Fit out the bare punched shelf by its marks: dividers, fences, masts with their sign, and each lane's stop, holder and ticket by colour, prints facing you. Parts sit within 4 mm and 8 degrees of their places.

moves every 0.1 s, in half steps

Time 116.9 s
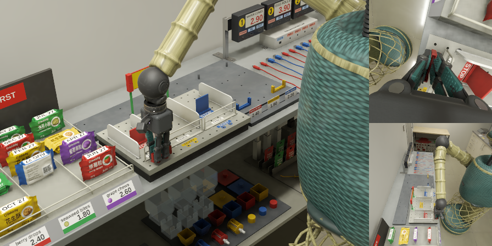C532 R470736593500600500434500575010e541604656

R500510500
R500510500
R500508500
R500504500
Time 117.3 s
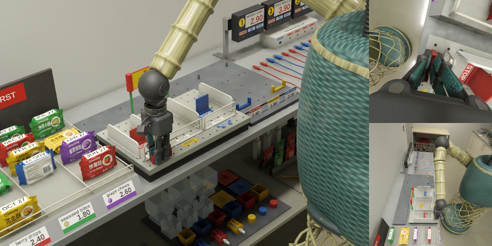C532 R470737593500600500434500575010e540605656

R500502500
hold
hold
R500500500
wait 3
R500500500500500500505
hold
hold
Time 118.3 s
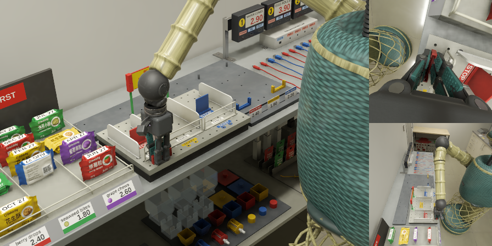C532 R470737593500600500434500575015e540605656

hold
R500490500
R500468498
R500438498
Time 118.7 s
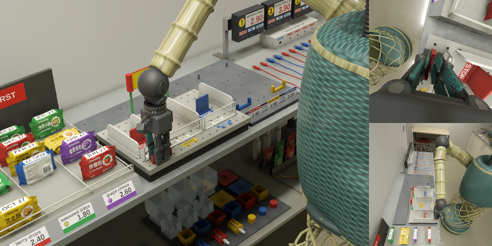C532 R470735593500600500434500575015e541603656

R502402500e540456515
R510388512500500500517e555450525
R534402538e568450542
R558434564e578458558
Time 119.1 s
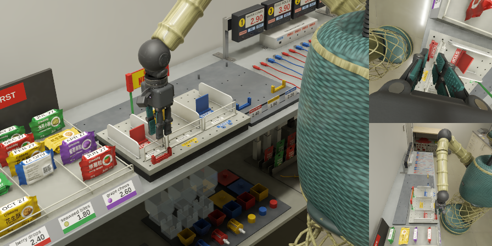C532 R473714596500600500434500575030e553593661

R577468588e585468571
R589496600e591478576
R592510603e591486576
R592516603e591492574
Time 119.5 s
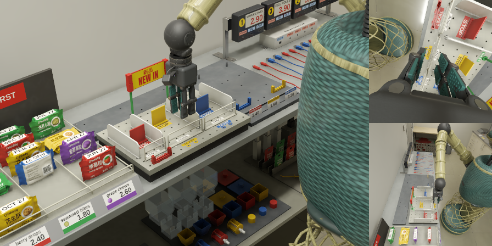C532 R491711617499600500434500575032e572587677

R590518602e592498570
R590518602e596502567
R592518603e603504564
R593518601e605508560
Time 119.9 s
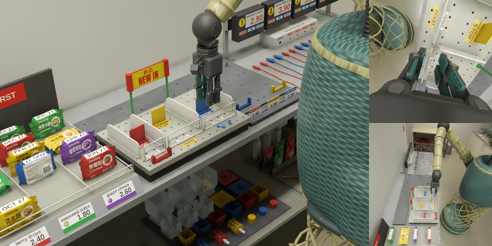C532 R508714636499600499434500575032e593587692

R592518603e608512557
R592518603e611516553
R592518603e616520548
R591518600e619524542
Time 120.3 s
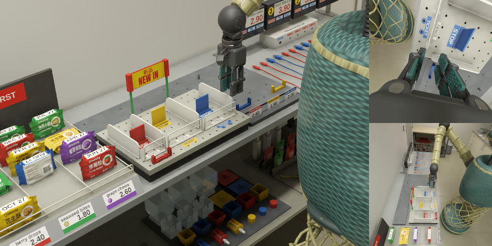C532 R530718660499600499434500575032e618591704

R592520603e624530537
R590520602e625532531
R590518602e626536525
R590518602e625540519
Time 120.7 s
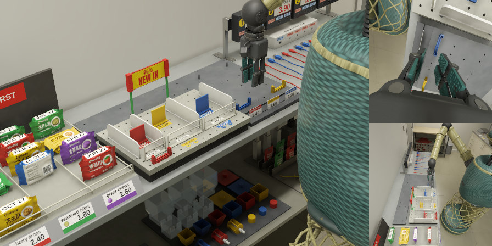C532 R549722682499600499434500575032e646599711

R590522602e624546513
R585530597e610550508
R573538583e586548506
R556546562e556540507
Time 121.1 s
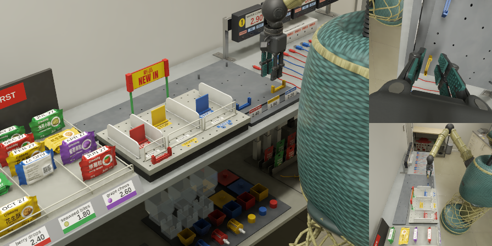C532 R567728702499600499434500575032e670610713

R532548538e519528509
R513542518e496516510
hold
R500504500
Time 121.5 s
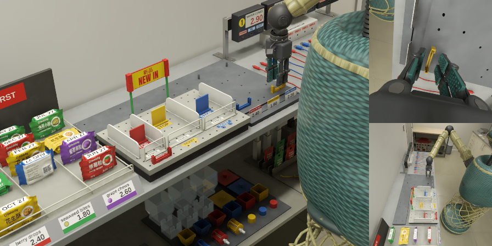C532 R572737708500600499434501575032e673614715

hold
hold
R500524500
R500544500
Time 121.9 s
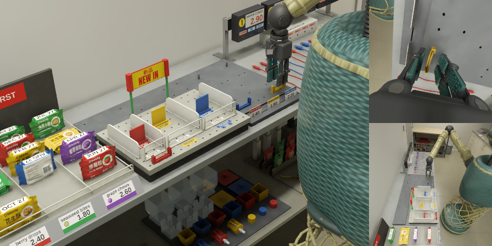C532 R572738707500600500434500575032e672614716

R500542500
R500526500500500500475e490512509
Re499510506
R500502498
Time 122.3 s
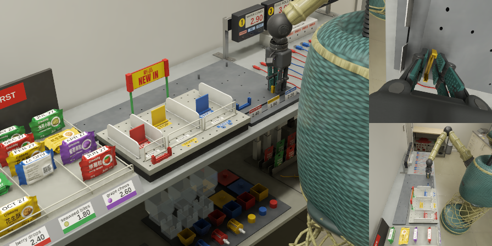C532 R572745708500600500434500575011e669617718

hold
R498496498
R498476498
R497454491
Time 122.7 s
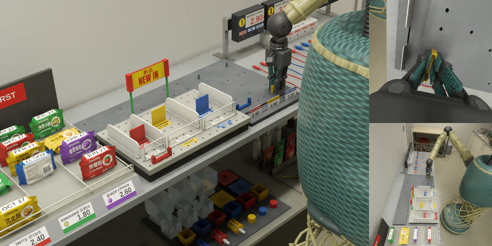C532 R572743708500600500434500575010e669616717

R484444461e500470486
R468446426e470462487
R456462397e435454489
R449476382e408452491
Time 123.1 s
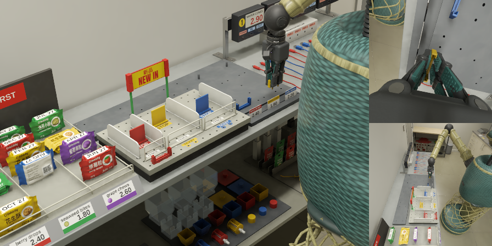C532 R566732694500600500434500575010e663608714

R446486375e388454491
R442492375e376458487
R435494378e368464480
R429494381e363468473
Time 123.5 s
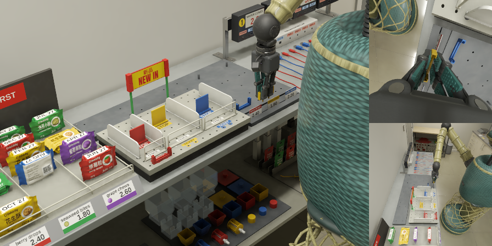C532 R554730667501600501434500575010e637598711

R422494386e360474466
R415494392e361480460
R407494399e366488455
R401494402e368496452
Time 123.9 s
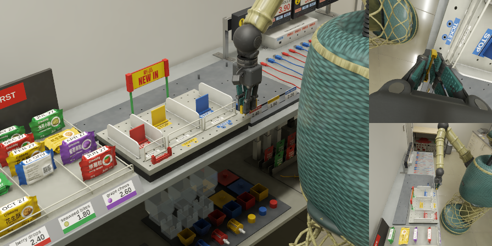C532 R536729644501600501434500575010e606592701

R393494411e379504449
R388494418e385510448
R385494424e393516450
R385496426e397522448
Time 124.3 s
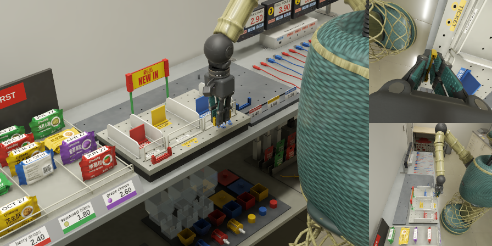C532 R513727626501600500434500575010e580593689

R392504433e407526452
R404512443e418530456
R433522462e439526467
R463528480e459524481
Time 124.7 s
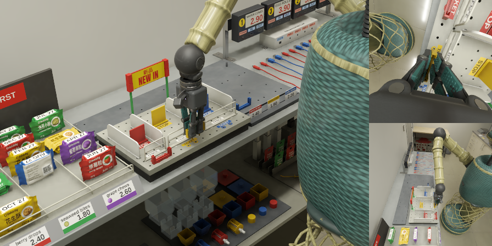C532 R494730614501600500434501575010e562599680

R485520493e481514493
Re494506499
hold
hold
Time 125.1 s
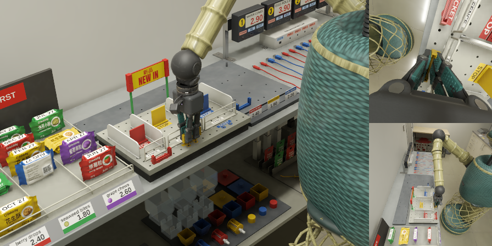C532 R492732613500600500434500575010e560601679

hold
R500504500
R500508500
R500510500
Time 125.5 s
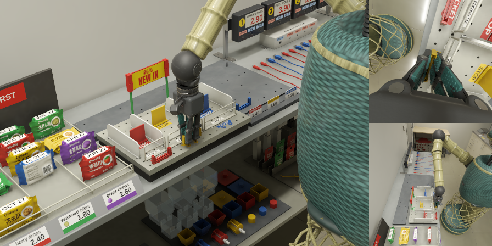C532 R492733613500600500434500575010e559601679

R500508500
R500508500
R500510500
R500510500
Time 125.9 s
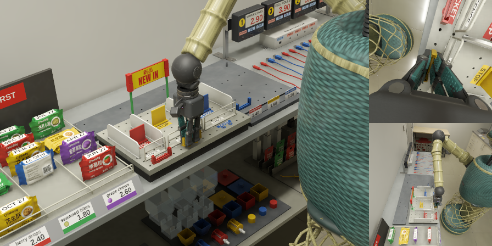C532 R492736613500600500434500575010e559602679

R500510500
R500508500
R500508500
hold
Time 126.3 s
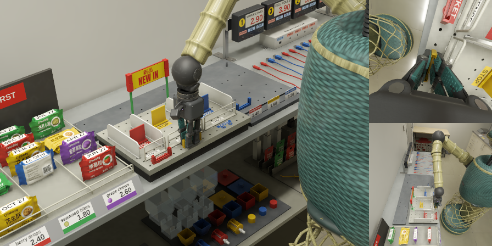C532 R492737613500600500434500575010e558603678

hold
R500502498500500500510
R500502498500500500505
hold
hold
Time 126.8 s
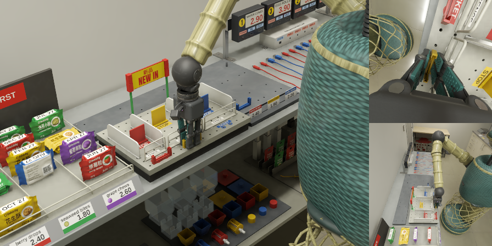C532 R492738613500600500434500575015e557603678

R500496500
R500478500e513494508
R500452500e525482510
R502418502e543466511
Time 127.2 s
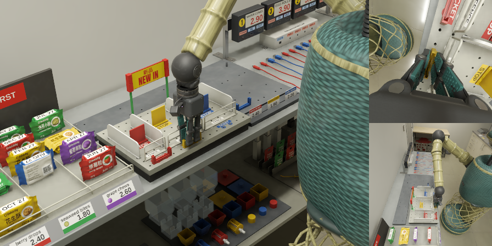C532 R492733613500600500434500575015e560601679

R505396507500500500517e557456514
R521398530e577456527
R541420558e590466543
R557454583e598484559
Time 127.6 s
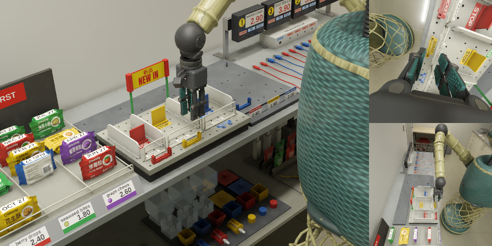C532 R497712619500600500434500575032e576592685

R569484599e601498564
R574508604e601508564
R574516604e599514561
R572520605e598520557
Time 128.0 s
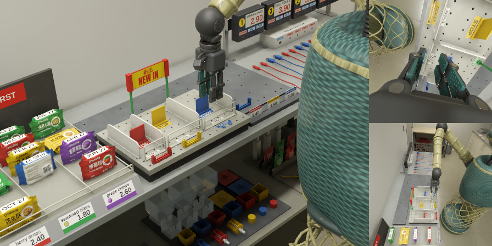C532 R512712641500600499434500575032e598593699

R572522605e601524553
R574528604e600528547
R570532601e596530543
R564542590e581534538
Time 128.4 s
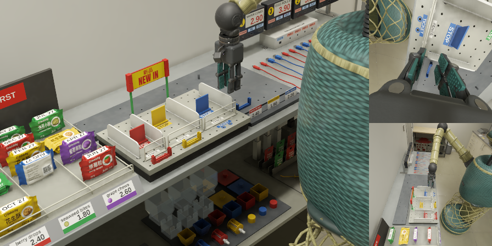C532 R527717663500600499434501575032e620599710

R554550576e562534531
R541562560e536538526
R528568541e511534520
R515564521e489528514
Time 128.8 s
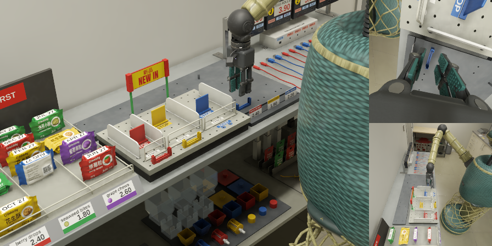C532 R536730676500600499434501575032e629607716

R505550507e482520509
R502528500e485512504
R500508500502500500500e494504501
hold
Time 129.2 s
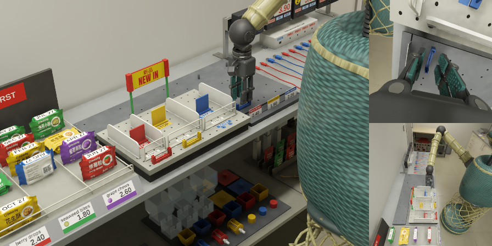C532 R537737677500600500434500575032e627610717

hold
R500522500
R500544500
R500544500
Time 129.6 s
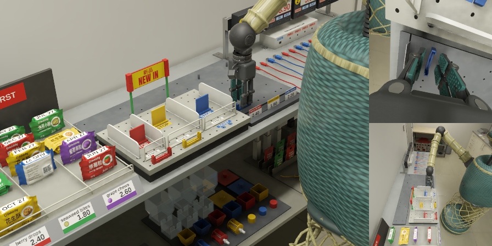C532 R537741677500600500434500575032e624612718

R498526500500500500475
R500510498
hold
hold
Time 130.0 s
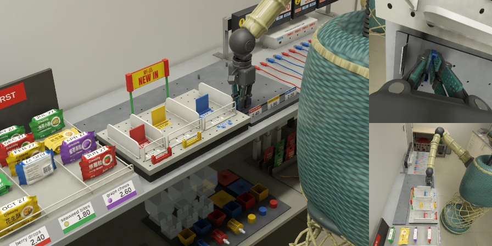C532 R537745677500600500434500575009e622613718

R500496500e506504503
R498478500e514496500
R500454498e524480492
R504420488e537460484
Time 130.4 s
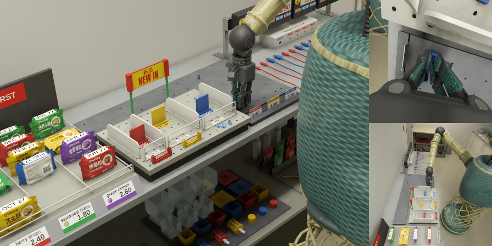C532 R537742678500600500434500575010e625612718

R508400475e544450477
R519410446e533450473
R526440417e509456473
R520476394e466462472
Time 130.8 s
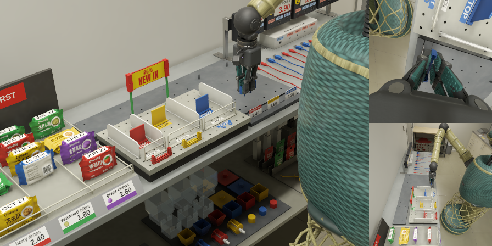C532 R541722667500600500434499575010e632601713

R503504383e424468471
R463516392e386480469
R426520410e366492465
R406524432e368506466
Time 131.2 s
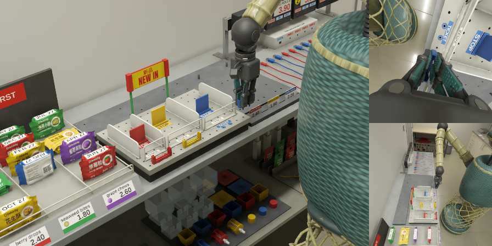C532 R534724645500600501434499575010e610596705

R409528448e385518471
R438534469e418524482
R470538485e448522493
R490526496
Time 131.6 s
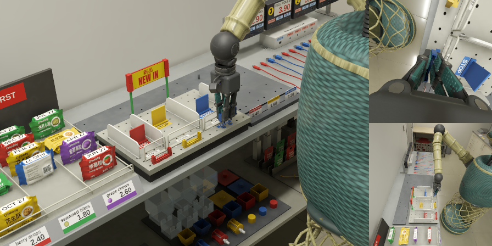C532 R521731637501600500434500575010e591600701

hold
hold
hold
R498502500
R500506500
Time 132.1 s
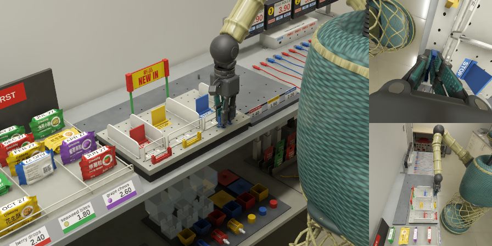C532 R520733637500600500434500575010e590600701

R500510500
R500510500
R500510500
R500508498
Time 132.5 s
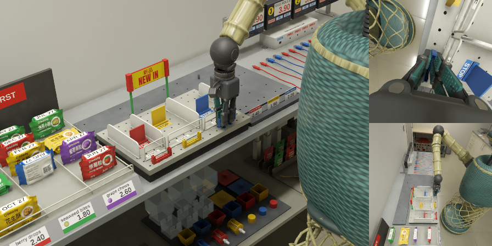C532 R521735638500600500434500575010e589601701

R500508498
R500510500
R500510500
R500510500
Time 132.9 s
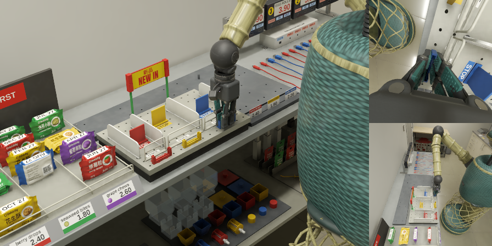C532 R521737638500600500434500575010e588602701

hold
R500502500
hold
hold
R500502500500500500505
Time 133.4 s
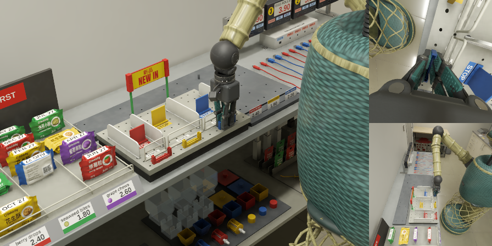C532 R521737638500600500434500575010e587602701

hold
hold
hold
R498486498
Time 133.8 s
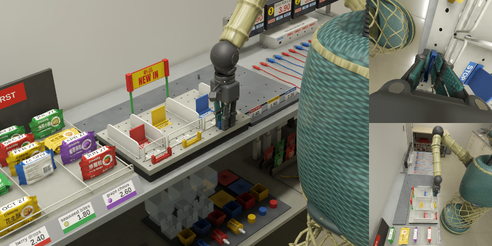C532 R521738638500600500434500575015e587603701

R498464498e520486499
R500432500e542472501
R504400503e563458498
R515396517500500500517e580460505
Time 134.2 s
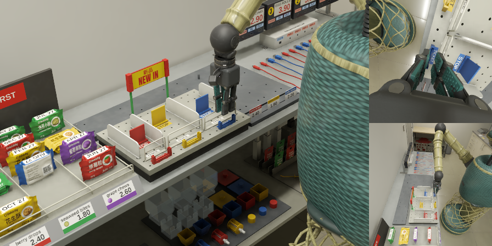C532 R521721638500600500434500575015e596596701

R536416539e599474517
R558460563e608496530
R575506584e610520543
R578538588e602538545
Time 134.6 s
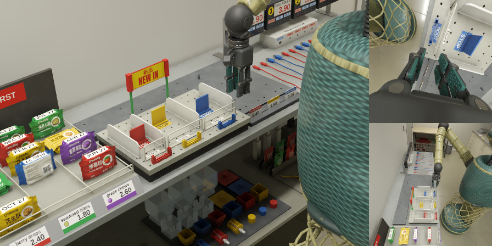C532 R534715653499600500434500575032e618595707

R575558584e588544543
R564568567e563546535
R547574548e532540528
R528570529e505536521
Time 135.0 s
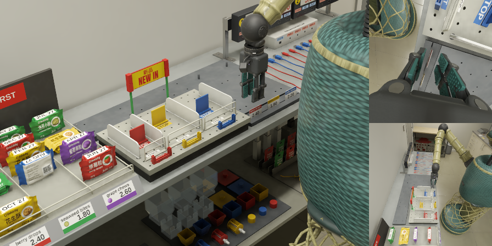C532 R546730666500600499434500575032e633605715

R514560514e487528516
R505540505e482518509
R502518500
hold
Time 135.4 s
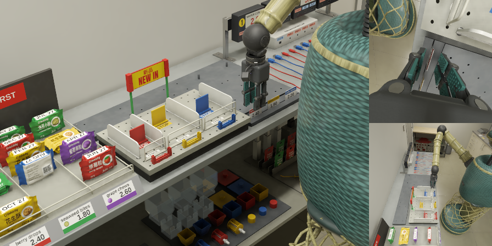C532 R547737667500600500434500575032e631609717

hold
hold
R496514497
R495528495
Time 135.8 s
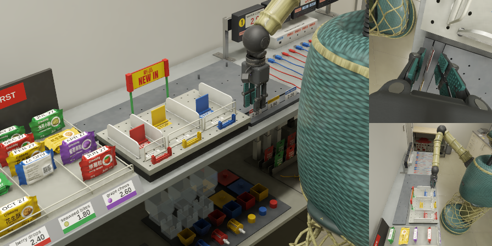C532 R547739667500600500434500575032e630609717

R496530497
R498522500500500500468
R500512500
hold
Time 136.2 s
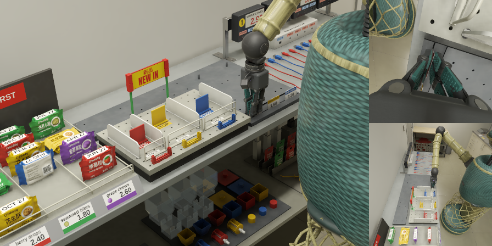C532 R547743666500600500434500575001e626611718

hold
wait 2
R498496500
R498476500e517492497
R498450500e532480491
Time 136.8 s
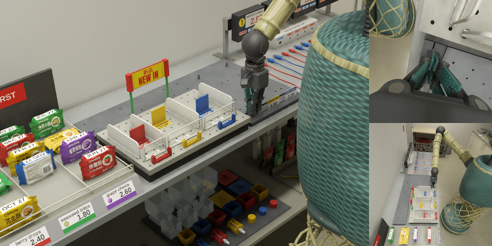C532 R547742666500600500434501575001e627611718

R498416500e547462484
R493392493e549450476
R470392473e513446470
R446412448e463450465
